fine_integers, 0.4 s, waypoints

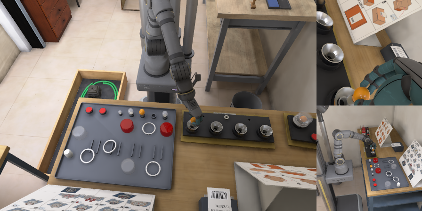R 437 191 986, 0 0 -100, 84 54 0, 18, tips 13 23 104, 20 54 106, 5 53 105. Base. Camera 871 110 1735, -55 -8 -83, -10 99 -3
43662,19091,98598,-15124,-27497,-2,1778,1273,2325,10440,2024,5420,10553,541,5306,10507,0,0,0

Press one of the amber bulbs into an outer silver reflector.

43678,19081,96845,-15120,-27502,-1,339,1372,2871,10264,1978,5125,10486,530,4993,10399,-4,9,4
